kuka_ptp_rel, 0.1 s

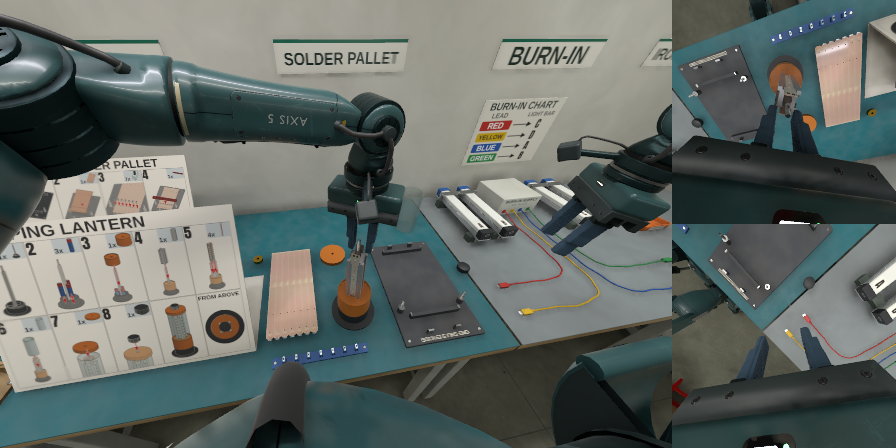R joints 129 98 -108 110 -79 104 -43, 329 -456 999, 8 17 -98, 86 -51 -1, 46. L joints 115 -6 -103 80 -62 80 -129, 393 -112 984, -1 0 -100, 50 86 0, 22. Torso joints 339. Base. Camera 113 -15 1277, 75 -14 -64, -18 -98 0

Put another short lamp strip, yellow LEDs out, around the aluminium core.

L: GRIP(25.4)
